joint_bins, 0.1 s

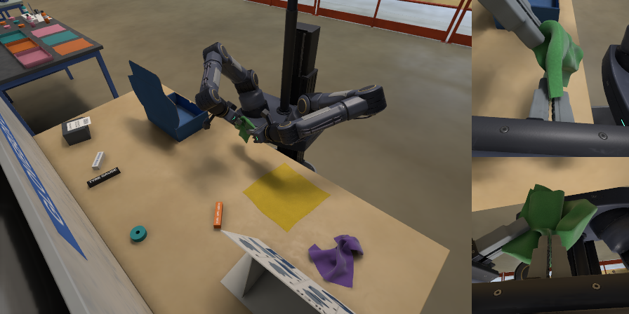R joints -25 50 11 56 3 112 52, 411 35 984, -61 9 -79, -18 -98 3, 3. L joints 59 40 72 110 7 55 -91, 390 81 939, -10 -89 -44, -99 11 0, 4. Torso joints 390. Base. Camera 1095 649 1675, -52 -49 -70, -64 77 -6

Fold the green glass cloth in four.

127 123 125 135 129 122 136 0 128 126 128 128 127 128 129 13 128 128 128 128
